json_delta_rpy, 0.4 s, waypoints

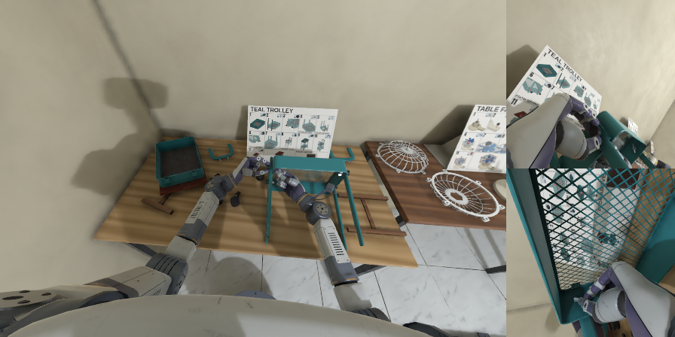R 578 -55 147, 30 85 44, 87 -4 -50, 0, tips 17 39 124, 17 53 126, 7 44 65, -10 42 57, -22 41 53. L 584 -9 161, -1 -100 1, -92 1 -39, 14, tips 15 -31 124, 24 -61 126, 6 -60 125, -10 -43 56, -22 -42 51. Base. Head 5 49. Camera 127 6 678, 65 5 -76, 8 -100 0

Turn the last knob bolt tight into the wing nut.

{"right": {"position": {"x": 0.0, "y": -0.1, "z": -0.9}, "rotation": {"roll": 0.1, "pitch": -1.0, "yaw": -0.5}, "thumb": {"thumb_x": 2.3, "thumb_y": 6.5, "thumb_z": -1.8}, "index": {"index_x": 1.1, "index_y": -8.7, "index_z": -3.0}, "middle": {"middle_x": 0.0, "middle_y": 0.0, "middle_z": -0.1}, "ring": {"ring_x": -0.1, "ring_y": 0.1, "ring_z": -0.3}, "little": {"little_x": 0.6, "little_y": 0.2, "little_z": 0.8}}, "left": {"position": {"x": 0.0, "y": 0.0, "z": 1.0}, "rotation": {"roll": 0.0, "pitch": -6.0, "yaw": 0.0}, "grip": 0.00, "thumb": {"thumb_x": 0.9, "thumb_y": -11.5, "thumb_z": -3.1}, "index": {"index_x": -1.3, "index_y": 6.0, "index_z": -2.1}, "middle": {"middle_x": -0.1, "middle_y": 5.0, "middle_z": -2.2}, "ring": {"ring_x": -0.2, "ring_y": -0.3, "ring_z": -0.2}, "little": {"little_x": 0.7, "little_y": 0.8, "little_z": 0.8}}, "base": {"forward": 0.0, "left": -0.2, "turn_left": 0.0}, "head": {"pan": 0.1, "tilt": 0.0}}
